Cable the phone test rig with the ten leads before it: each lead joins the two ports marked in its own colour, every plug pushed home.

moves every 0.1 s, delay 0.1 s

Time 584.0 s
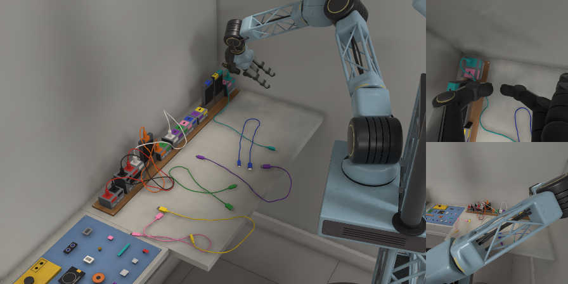C537 R525832792509587548594509466008t500482656i530623659m500513657r470623659e609717708

R494500480518485502500t500498502i500502498m500504503r500502498e492460481
R494500481514485502500e490466483
R496502483512485503500e492474486
R496502483511482503500i500503497r500503497e498480488
R495502482509478502500e513490494
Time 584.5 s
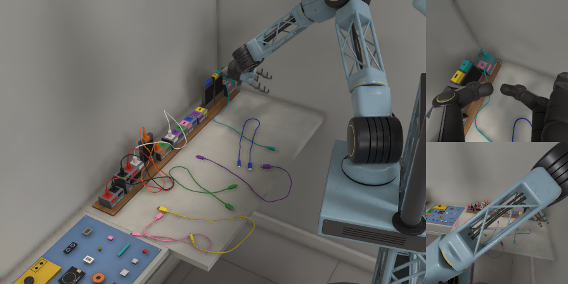C537 R522832783488571570598520498013t500481658i530622660m500517660r470621660e606700700

R495503481507476501500
R495504480504472500500
R493504478500467498500
R492504477495467494500r500504496
R491505478491469490500
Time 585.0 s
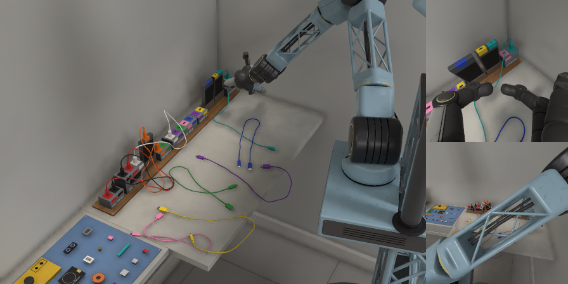C537 R519835771456569557587517547014t500480658i530622659m500517660r470622660e619699699

R490506482490475488500
R492504487492483489500r500503497
R494502491493489490500
R495502493494492490500r500503497
R494502493494492490500e445486480
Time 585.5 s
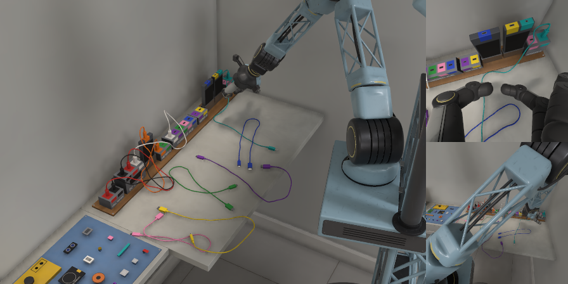C537 R515838763456584532571510569014t500480658i530622659m500517660r470621660e597688690

R494503492494493490500e450491482
R495505492494494488500r500503497e450496482
R494507491495495487500
R493507491496495487500
R494507491496496487500r500503497e456506485
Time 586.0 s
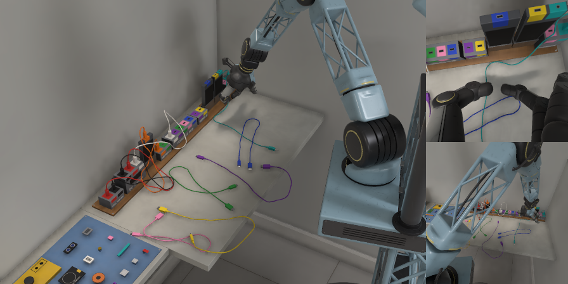C537 R513841758471594520564504576014t500480658i530622659m500517660r470620661e573686682

R495508491495496487500e462509488
R493518489495496484500r500503497e457518491
R489533485495497479500r500503497e449531494
R490538486496498482500r500506495e456534499
R495531492498499490500r500507494e474525502
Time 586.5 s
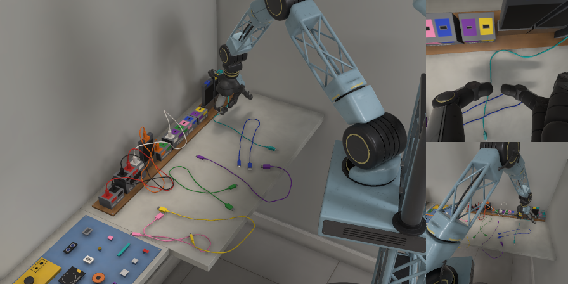C537 R509852752499599510559493580014t500480658i530622659m500517660r470618663e552697678

R500517498r500507493
R500507499r500503497
Rr500502498
Rr500503497
Rr500504496
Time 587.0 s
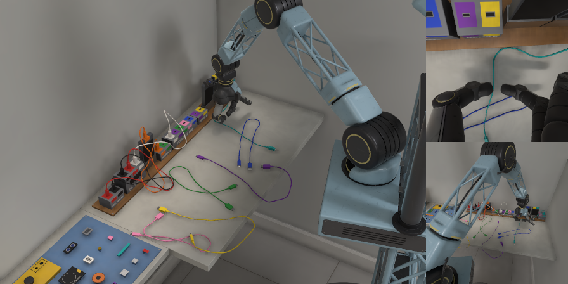C537 R510857751501600510559492580014t500480658i530622659m500517660r470622660e549700679

Rr500504496
hold
Rr500503497
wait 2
R496504502500502500500
R491508504500505500500r500503497
R488511504500506500500
R488510504501506500500
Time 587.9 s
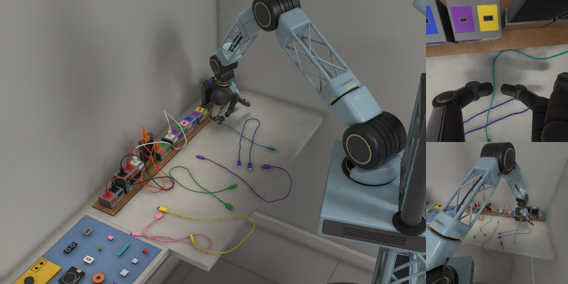C537 R507860753502600509563492577014t500480658i530622659m500517660r470620661e546704679

R490509504501505500500r500503497
R492510503500504500500
R496510503500503500500r500503497
R498509501r500503497
R499507500r500503497
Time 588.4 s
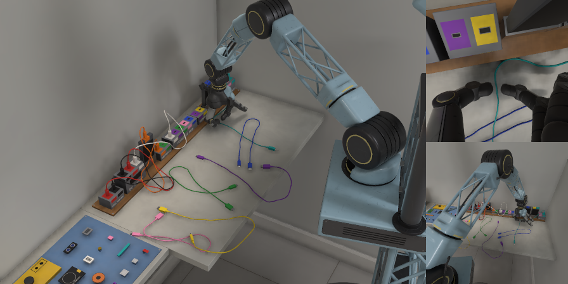C537 R503865754503599510568491573014t500480658i530622659m500517660r470618663e542710680

R499506499r500503497
R500506500
R500505500r500505496
R500504500r500506495
R500503500r500505496
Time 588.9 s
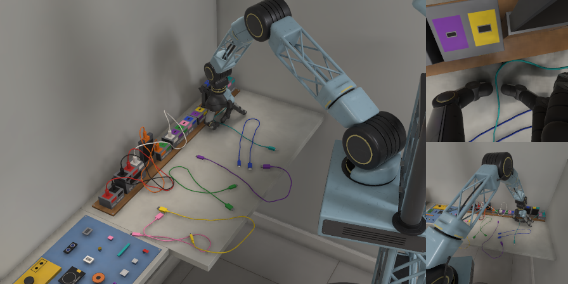C537 R503867754502599510568491573014t500480658i530622659m500517660r470618663e542712680

Rr500505496
Rr500505496
Rr500505496
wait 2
Rt500499501
Rt500501501i500502498m500498500
Rt500504501m500495500
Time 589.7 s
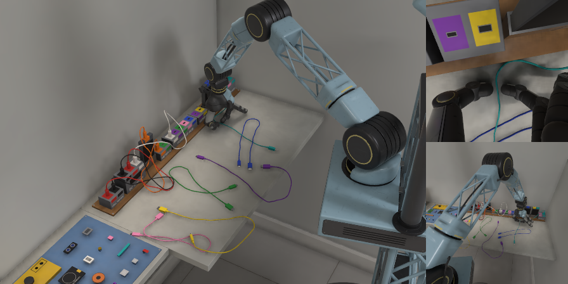C537 R503868754502600510568491573013t500481657i530622659m500517660r470623659e542712681

hold
R501502500500500500500t500504500i500503497m500495500
Rt500503500m500495500
Rt500503501m500495500
Rt500503501m500495500
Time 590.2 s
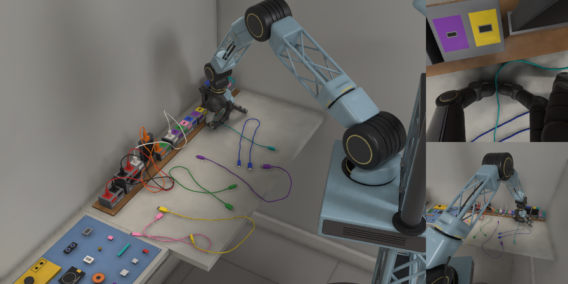C537 R503868754502600510568492573001t500486657i530621660m500510660r470623659e542712681

Rt500504501m500495500
Rt500504500m500494499
Rt500500499m500498499
Rt500505497i500502498m500490494r500500499
Rt500510494i500499501m500482488r500497503
Rt500514491i500495504m500477483r500493505
R501499500t500513492i500493506m500478484r500492506
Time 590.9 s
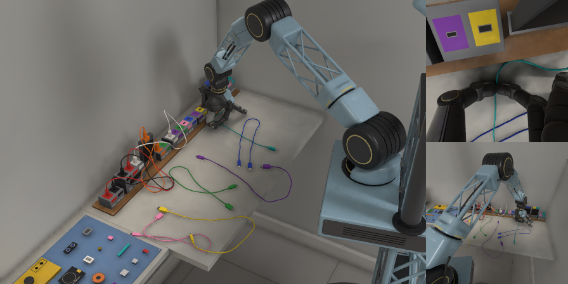C537 R503868754502600510568492573000t500488657i530619662m500506660r470619662e542712681

R501495500i500492506m500479485r500492506
R501491500i500493505r500492505
R502488500r500492505
R506482500i500499501r500493505
R509476500r500492505
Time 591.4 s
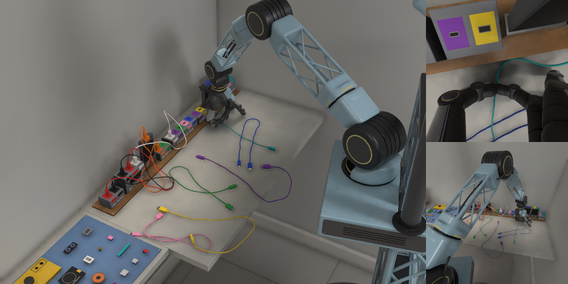C537 R504864754502600510568491573000t500489657i530607671m500506660r470607670e543708679

R512473500500501500500r500495503
R513474500500503500500r500501499
R514475501500505500500r500501499
R515475501499507500500r500499500
R516475501499509500500r500497501
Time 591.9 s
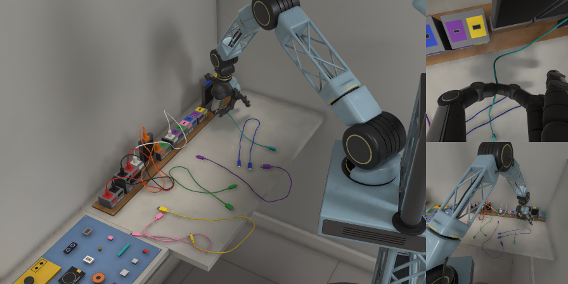C537 R510851754502599510572491569000t500489657i530608670m500506660r470603673e549697676

R516476501500511499500r500496502e509483492
R516476500500511499500r500496502e508484491
R516477500500512500500r500496502
R517477500499513500500
R518477500499514499500r500498501
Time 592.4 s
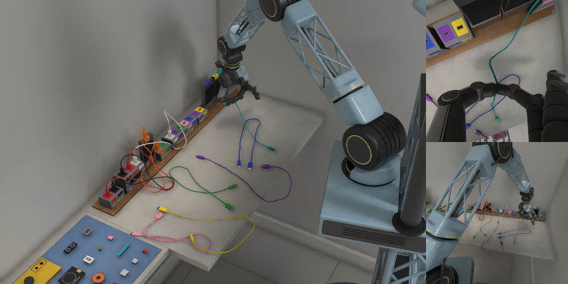C537 R519838755504599509584492553000t500489657i530608670m500506660r470597676e553688671

R517477500500514500500r500498500
R518478500500513500500
R519478500500512500500r500499500
R519479500499512499500
R519478498499511499500
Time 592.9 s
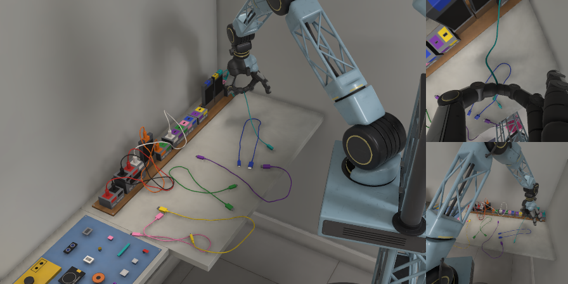C537 R528826755506600508595492532000t500489657i530608670m500506660r470595676e556681666

R519479498500509499500
R519478498500507500500
R518478497500506500500
R516476497
R513475495
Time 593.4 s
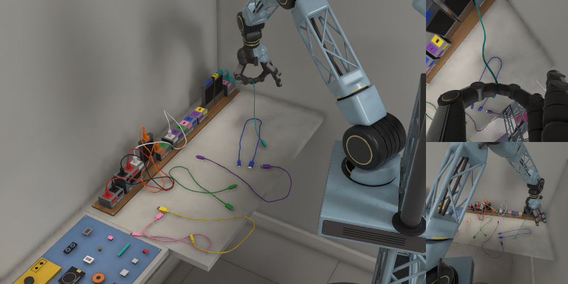C537 R538815754507600507598492518000t500489657i530608670m500506660r470595676e561673660

R511474495
R508473495
R505474495
R502475496
R501482497e507492494
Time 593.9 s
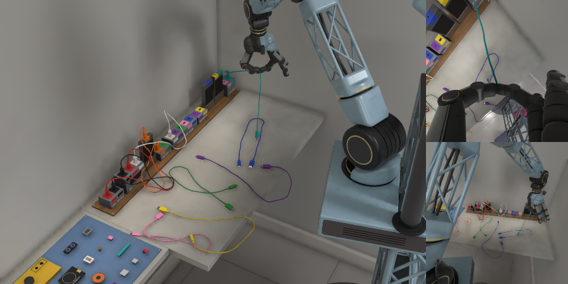C537 R542801751507599507598492518000t500489657i530608670m500506660r470595676e566666654

R501488499
R501495500
hold
R499499499
hold
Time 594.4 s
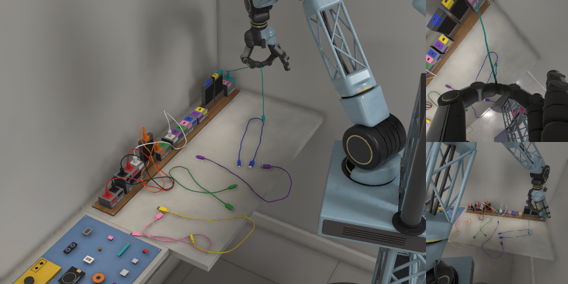C537 R542797751507599507598491518000t500489657i530608670m500506660r470595676e567665653

hold
hold
hold
hold
hold
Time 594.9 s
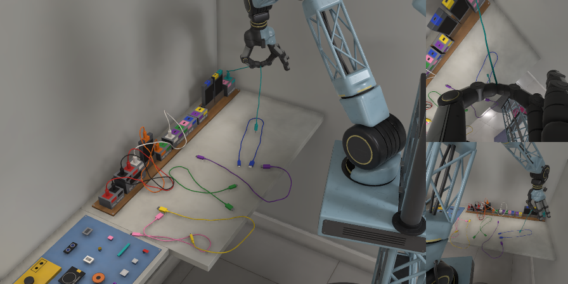C537 R542797751507599507598491518000t500489657i530608670m500506660r470595676e567665653

hold
hold
hold
hold
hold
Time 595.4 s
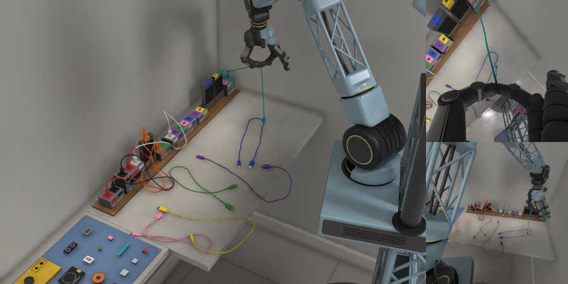C537 R542797751507599507598491518000t500489657i530608670m500506660r470595676e567665653

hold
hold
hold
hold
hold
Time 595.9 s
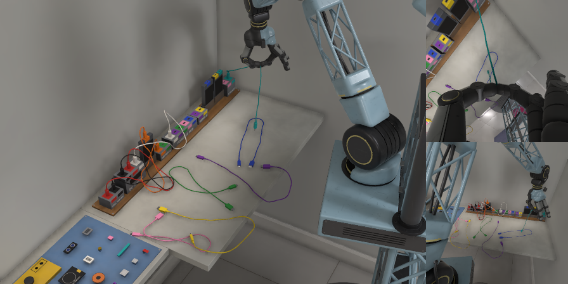C537 R542797751507599507598491518000t500489657i530608670m500506660r470595676e567665653

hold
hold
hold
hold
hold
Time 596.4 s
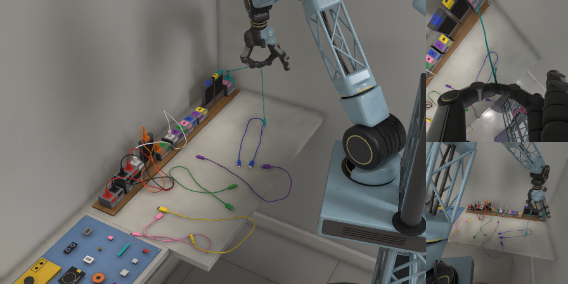C537 R542797751507599507598491518000t500489657i530608670m500506660r470595676e567665653

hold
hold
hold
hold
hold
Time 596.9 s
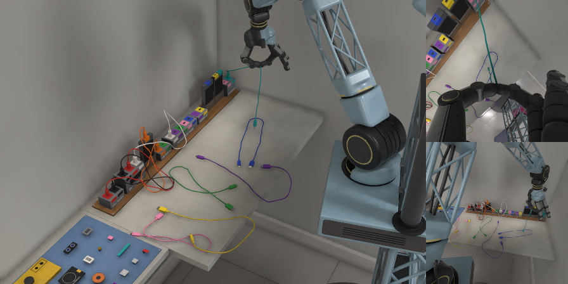C537 R542797751507599507598491518000t500489657i530608670m500506660r470595676e567665653

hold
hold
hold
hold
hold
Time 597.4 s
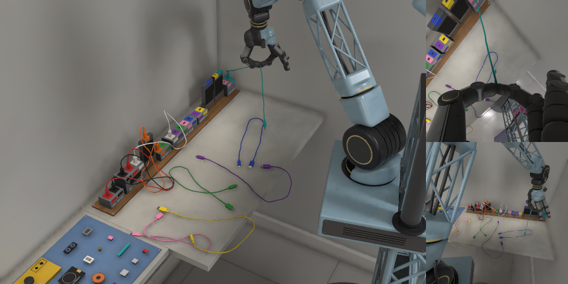C537 R542797751507599507598491518000t500489657i530608670m500506660r470595676e567665653

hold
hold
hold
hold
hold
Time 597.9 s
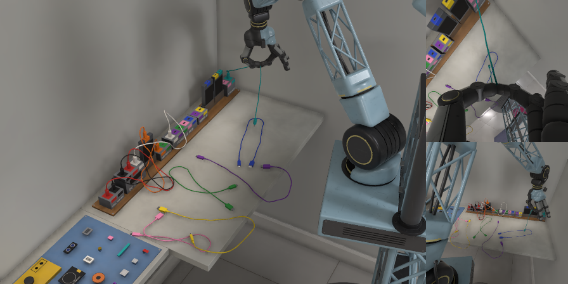C537 R542797751507599507598491518000t500489657i530608670m500506660r470595676e567665653

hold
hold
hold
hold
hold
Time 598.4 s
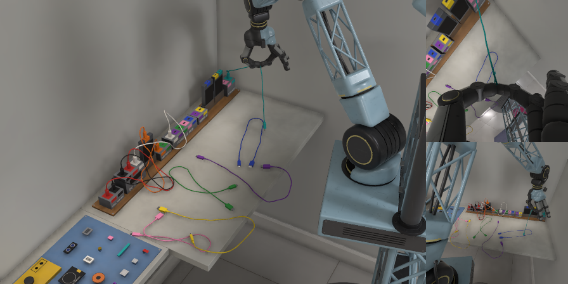C537 R542797751507599507598491518000t500489657i530608670m500506660r470595676e567665653

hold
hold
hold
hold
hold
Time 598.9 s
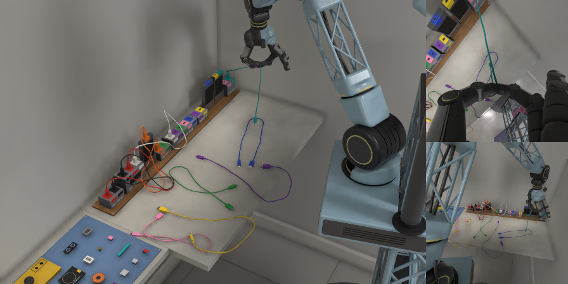C537 R542797751507599507598491518000t500489657i530608670m500506660r470595676e567665653

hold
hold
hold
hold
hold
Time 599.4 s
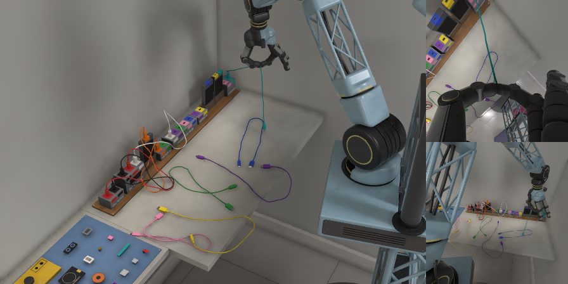C537 R542797751507599507598491518000t500489657i530608670m500506660r470595676e567665653

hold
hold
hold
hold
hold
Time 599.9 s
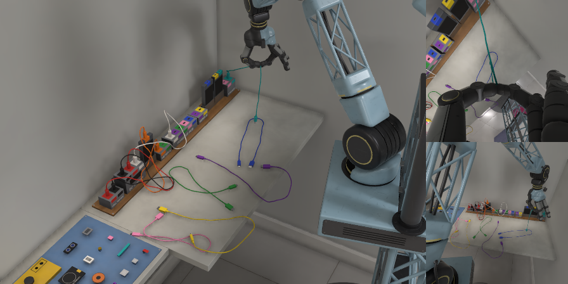C537 R542797751507599507598491518000t500489657i530608670m500506660r470595676e567665653

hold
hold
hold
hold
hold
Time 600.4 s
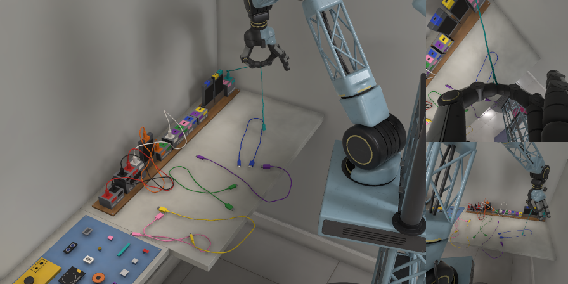C537 R542797751507599507598491518000t500489657i530608670m500506660r470595676e567665653

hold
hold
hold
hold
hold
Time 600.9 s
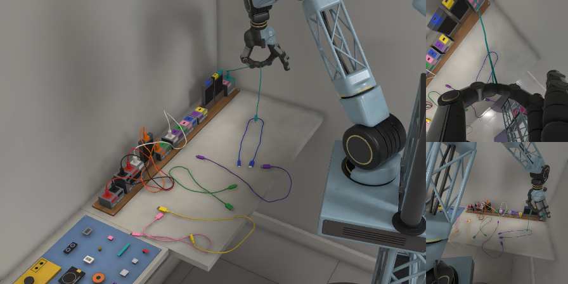C537 R542797751507599507598491518000t500489657i530608670m500506660r470595676e567665653

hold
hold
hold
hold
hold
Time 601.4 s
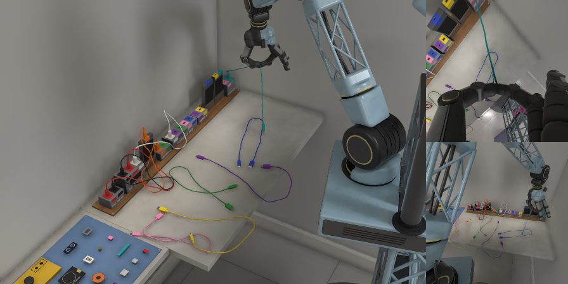C537 R542797751507599507598491518000t500489657i530608670m500506660r470595676e567665653

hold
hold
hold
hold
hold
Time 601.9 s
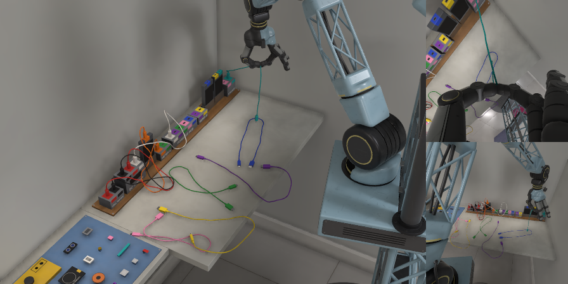C537 R542797751507599507598491518000t500489657i530608670m500506660r470595676e567665653

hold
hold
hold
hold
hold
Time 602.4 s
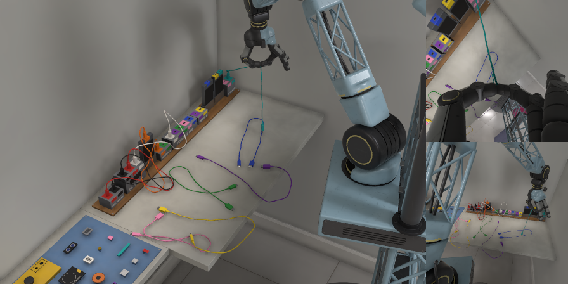C537 R542797751507599507598491518000t500489657i530608670m500506660r470595676e567665653

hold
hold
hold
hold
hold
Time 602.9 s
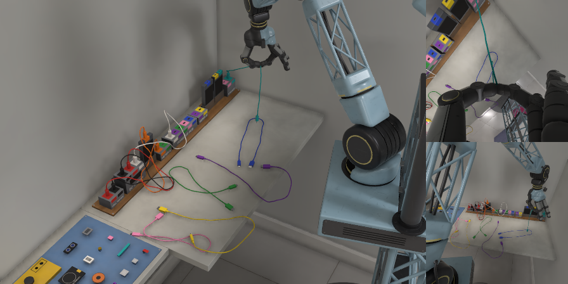C537 R542797751507599507598491518000t500489657i530608670m500506660r470595676e567665653

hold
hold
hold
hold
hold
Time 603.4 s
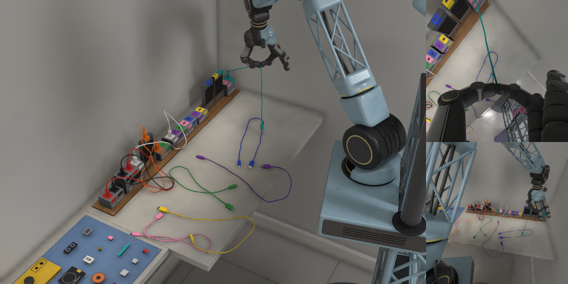C537 R542797751507599507598491518000t500489657i530608670m500506660r470595676e567665653

R494499500500502500500
R487498501500504500500
R476497501500511500500
R469497500500520500500
R465497498500529500500
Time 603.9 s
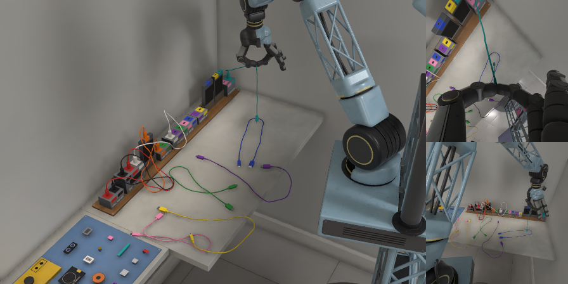C537 R535796751508600506599492506000t500489657i530608670m500506660r470595676e561668653

R465499496500534500500
R465501496500535500500
R465502495499534500500
R465504495499529500500
R468507495500522500500
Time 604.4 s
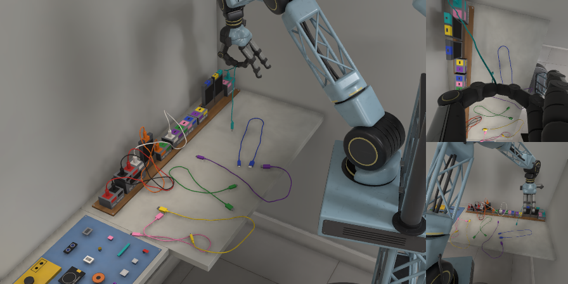C537 R517796749510599499585491449000t500489657i530608670m500506660r470595676e546677652

R480514501501513500500
R493521507e493514511
R507524514500502500500
R517523517500502499500
R521522517501503499500
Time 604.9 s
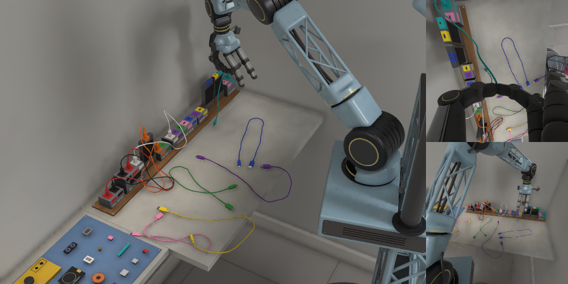C537 R512805752511599498575490435000t500489657i530608670m500506660r470595676e541685657

R521522517501503498500
R522522517501504498500
R522523516501504497500
R522522515502504497500
R521523515502504497500
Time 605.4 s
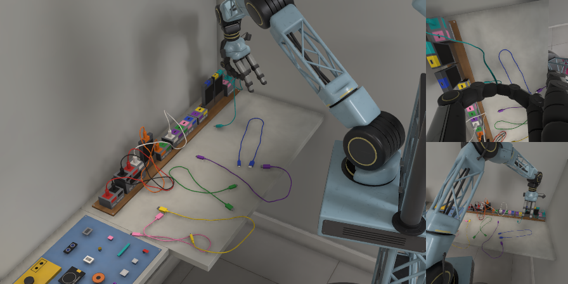C537 R523817761515599498570488430000t500489657i530608670m500506660r470595676e540693664

R521523515502505497500
R522524515501505497500
R522523514501504498500
R521524513501503498500
R521524513501503498500
